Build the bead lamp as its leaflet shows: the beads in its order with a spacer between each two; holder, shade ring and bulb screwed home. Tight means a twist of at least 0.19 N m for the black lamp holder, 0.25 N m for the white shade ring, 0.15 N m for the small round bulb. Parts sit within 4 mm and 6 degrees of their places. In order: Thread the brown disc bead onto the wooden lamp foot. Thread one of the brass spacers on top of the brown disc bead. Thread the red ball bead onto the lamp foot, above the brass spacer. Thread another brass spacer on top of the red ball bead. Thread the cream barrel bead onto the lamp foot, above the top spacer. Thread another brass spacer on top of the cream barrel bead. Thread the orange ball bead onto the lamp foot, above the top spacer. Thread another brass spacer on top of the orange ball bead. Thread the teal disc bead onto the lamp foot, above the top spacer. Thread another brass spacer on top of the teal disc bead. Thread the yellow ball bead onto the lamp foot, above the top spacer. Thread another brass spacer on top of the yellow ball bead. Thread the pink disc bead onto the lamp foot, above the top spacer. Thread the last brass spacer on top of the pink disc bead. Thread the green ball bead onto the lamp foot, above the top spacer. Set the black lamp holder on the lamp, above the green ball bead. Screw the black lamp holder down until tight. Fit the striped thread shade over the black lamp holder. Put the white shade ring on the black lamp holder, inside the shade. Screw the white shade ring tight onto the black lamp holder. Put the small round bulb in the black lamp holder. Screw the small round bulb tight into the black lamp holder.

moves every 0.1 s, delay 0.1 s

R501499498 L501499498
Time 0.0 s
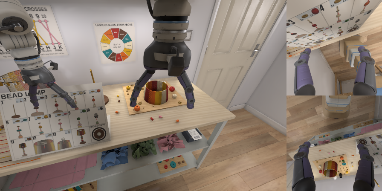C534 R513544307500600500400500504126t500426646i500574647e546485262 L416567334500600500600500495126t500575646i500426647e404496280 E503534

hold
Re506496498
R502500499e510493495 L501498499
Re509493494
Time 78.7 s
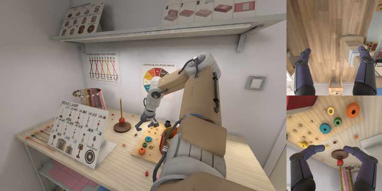C519 R504605398482594529415500447046t500468630i500531631e553509347 L374573178500600500536500593126t500575646i500426647e420502150 E431519

R548491476491497494500
R548490475491497494500
R548490475492497494500
R547490476493497495500
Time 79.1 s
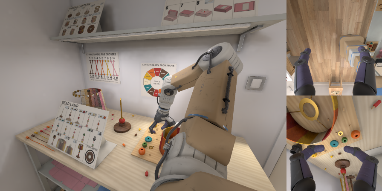C519 R525602388489598516418500443047t500468630i500531631e560503337 L373573178500600500536500593126t500575646i500426647e420502150 E431519

R548491475493497495500e515494479
R548494474494498495500e522503480
R546498475495498496500e520503481
R547503476496498497500e521507482
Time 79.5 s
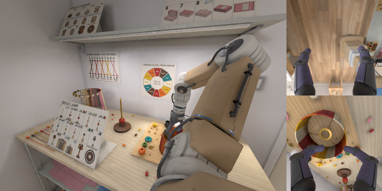C519 R543599379494600507420500440047t500468630i500531631e568501327 L373573178500600500536500593126t500575646i500426647e420502150 E431519

R547508476497499497500e533524482
R545517478497499497500e541540484
R541526480e539550487
R533535485498500498500e526542494
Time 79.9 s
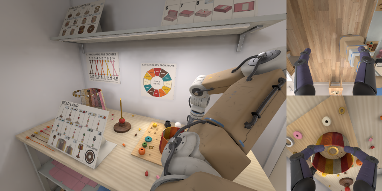C519 R563602369497600503421500438047t500468630i500531631e582510319 L373573178500600500536500593126t500575646i500426647e420502151 E431519

R525540489e514530500
R516538493499499498500e507522505
R508531497e504518506
R503522498e503515505
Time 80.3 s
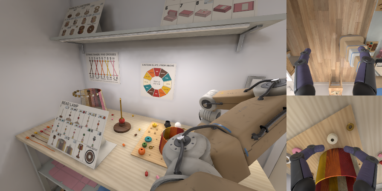C519 R575618364498600500422499438047t500468630i500531631e590525317 L373573178500600500536500593126t500575646i500426647e419502151 E431519

R502512499e502508503
R501505499
hold
hold
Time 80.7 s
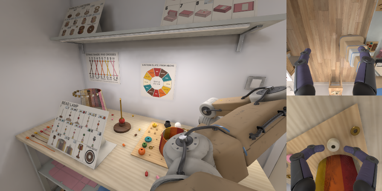C519 R577627363499600500422499438047t500468630i500531631e590529319 L373573178500600500536500593126t500575646i500426647e419502151 E431519

hold
R501503501
R501508502
R501510501
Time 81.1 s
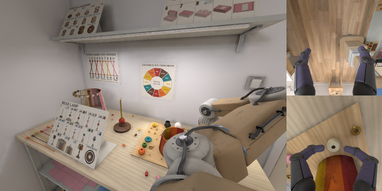C519 R577629364500600500422500437047t500468630i500531631e590530319 L373573178500600500536500593126t500575646i500426647e419502151 E431519

R501510500
R500508499
R500504499
R501501499
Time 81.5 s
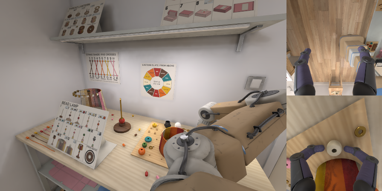C519 R577633364500600500422499438047t500468630i500531631e590533321 L373573178500600500536500593126t500575646i500426647e419502150 E431519

hold
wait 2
Rt500510500i500495500
hold
Rt500506500i500495500
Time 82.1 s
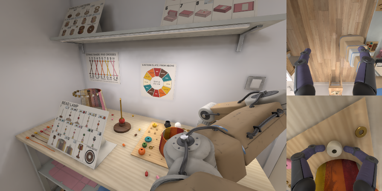C519 R577633364500600500422500438044t500470630i500531631e590533321 L373573178500600500536500593126t500575646i500426647e419502151 E431519

Rt500503500i500495500
Rt500499499i500496499
Rt500503497i500491496
Rt500507496i500486494
Ri500487494
Rt500509497i500487495
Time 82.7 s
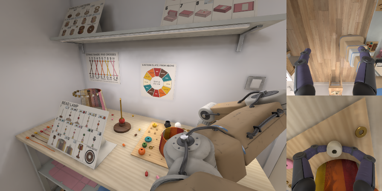C519 R577633364500600500422500438032t500476629i500525630e590533321 L373573178500600500536500593126t500575646i500426647e419502150 E431519

hold
Ri500487495
Rt500509496
hold
hold
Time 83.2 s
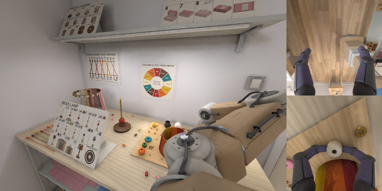C519 R577633364500600500422500438032t500476630i500525630e590533321 L373573178500600500536500593126t500575646i500426647e419502151 E431519

hold
R500499498
hold
R501499499
hold
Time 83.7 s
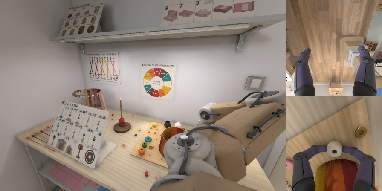C519 R577634364500600500422500438032t500476629i500525630e591533321 L373573178500600500536500593126t500575646i500426647e419502151 E431519

hold
R500494499
R500486499
R500473499
R499461501500501500500
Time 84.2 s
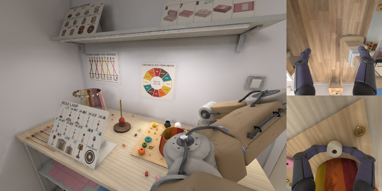C519 R577632364500600500422500438032t500476629i500525630e590531321 L373573178500600500536500593126t500575646i500426647e419502150 E431519

R498454504
R495452508500501500500
R491450513500502500500e488477503
R487452517
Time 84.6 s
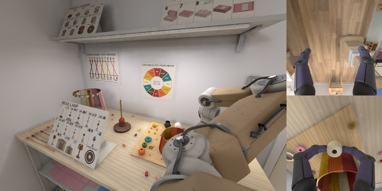C519 R575613366500600500421500438032t500476629i500525630e588520318 L373573178500600500536500593126t500575646i500426647e419502151 E431519

R482456519500502501500e478474513
R478458521e472470516
R473462521499501500500
R468464521500502500500
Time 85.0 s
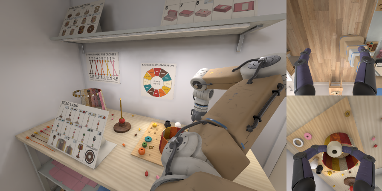C519 R569596373500600501420501441032t500476629i500525630e579509322 L373573178500600500536500593126t500575646i500426647e420502151 E431519

R465467521500502501500e469482518
R463469520e464480517
R461471520500501501500e462483517
R460473519500502501500
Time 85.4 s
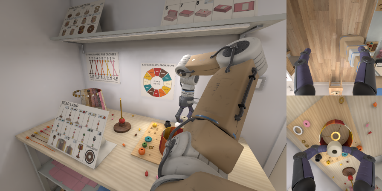C519 R555581383500600500418500442032t500476629i500525630e565500330 L373573178500600500536500593126t500575646i500426647e420502150 E431519

R459476519
R459478518501501501500
R458480518501502500500
R457481519
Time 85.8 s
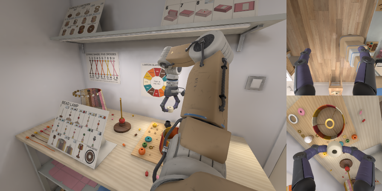C519 R535569392500600500417500444032t500476629i500525630e548496337 L373573178500600500536500593126t500575646i500426647e420502150 E431519

R456483520500502501500
R456485520
R455488521501501501500
R456491521501501501500
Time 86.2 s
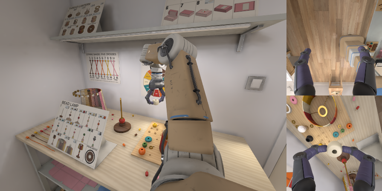C519 R516562401501600499416500446032t500476629i500525630e524497343 L373573178500600500536500593126t500575646i500426647e420502150 E431519

R458496520501501501500
R462501519501502501500
R471507514
R481511510
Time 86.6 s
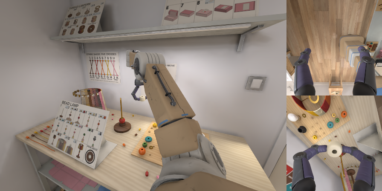C519 R497562410501600499415500448032t500476629i500525630e505508349 L374573178500600500536500593126t500575646i500426647e421502150 E431519

R491510505
R497507501
R500503499
R501500499
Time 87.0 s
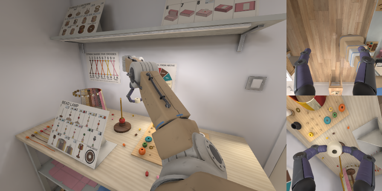C519 R491567413500600500414500448032t500476629i500525630e502514351 L374573178500600500536500593126t500575646i500426647e421502149 E431519

hold
hold
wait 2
R501498497
hold
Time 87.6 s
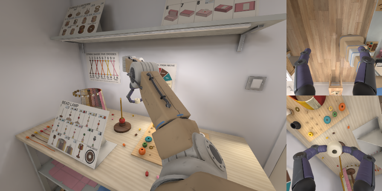C519 R491567413500600500414500448032t500476629i500525630e502514351 L374573178500600500536500593126t500575646i500426647e421502150 E431519

R501498497
hold
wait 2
B504498500
B511495500
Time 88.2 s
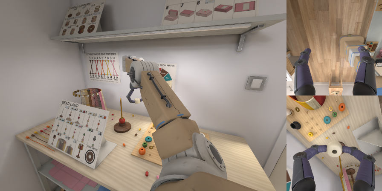C519 R491567413500600500414500448032t500476629i500525630e502513351 L374573178500600500536500593126t500575646i500426647e421502150 E431519

B519492500
B527489500
B533485500
B537483500
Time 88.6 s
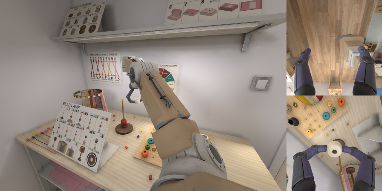C519 R490567413500600500414500448032t500476629i500525630e501514352 L373573178500600500536500593126t500575646i500426647e420502151 E431519

R503498499 B540483500
B542482500
B540482500
B539483500
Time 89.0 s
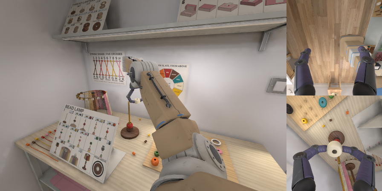C519 R491567413500600500414500448032t500476629i500525630e502514351 L374573178500600500536500593126t500575646i500426647e421502150 E431519

B534486500
B528488500
B521491500
B513494500
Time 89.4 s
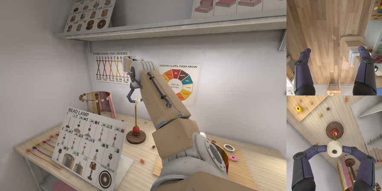C519 R492567413500600500414500448032t500476629i500525630e503513350 L374573177500600500536500593126t500575646i500426647e421502149 E431519

hold
hold
hold
hold
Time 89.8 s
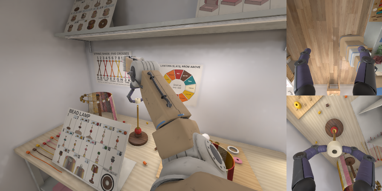C519 R492567413500600500414500448032t500476629i500525630e503513351 L374572177500600500536500593126t500575646i500426647e421502149 E431519

hold
hold
hold
hold
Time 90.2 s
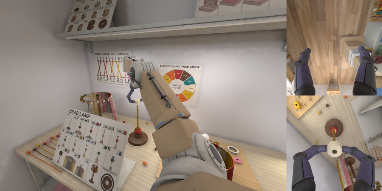C519 R491567413500600500414500448032t500476629i500525630e502513351 L374573178500600500536500593126t500575646i500426647e421502150 E431519

R501500498
R502502498
R502504498
R502504498
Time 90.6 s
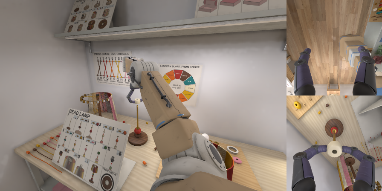C519 R491568413500600500414500448032t500476629i500525630e503513351 L374573178500600500536500593126t500575646i500426647e421502150 E431519

R501503498
R501503497
R501504497
R501504498
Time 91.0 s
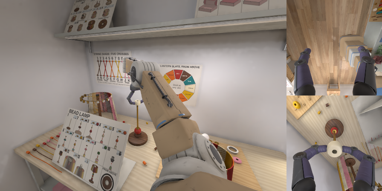C519 R491570413500600500414500448032t500476629i500525630e503513351 L374573178500600500536500593126t500575646i500426647e421502150 E431519

R501504498
R501504498
R501503498
hold
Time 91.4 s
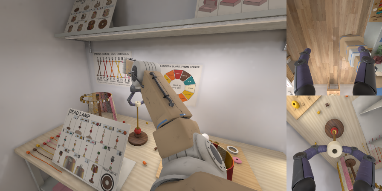C519 R492572413500600500414500448032t500477629i500525630e504514352 L374573178500600500536500593126t500575646i500426647e421502150 E431519

hold
hold
R501509498502500501500
R502521498503500502500
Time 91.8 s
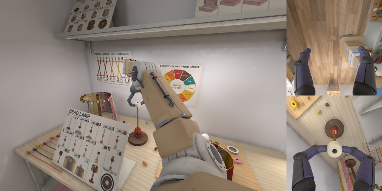C519 R492573413500600500414500448031t500477629i500525630e504514352 L374573178500600500536500593126t500575646i500426647e421502150 E431519

R504523497507501504500
R504518497512501507500e563491506
R503514497515499508500
R501515498516499509500
